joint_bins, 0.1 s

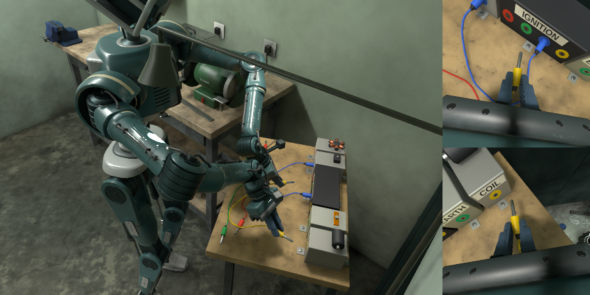R joints 88 36 -121 101 42 -66 -69, 537 -218 72, 53 -24 -81, -42 -91 0, 13. L joints 86 -1 -120 82 54 -75 -60, 519 -5 71, 55 23 -81, 38 -92 0, 13. Torso joints 503. Base. Camera 510 -882 897, -18 76 -62, 97 25 3

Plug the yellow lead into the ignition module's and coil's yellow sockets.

129 131 126 127 126 140 115 1 127 124 128 117 128 138 111 0 128 128 128 128
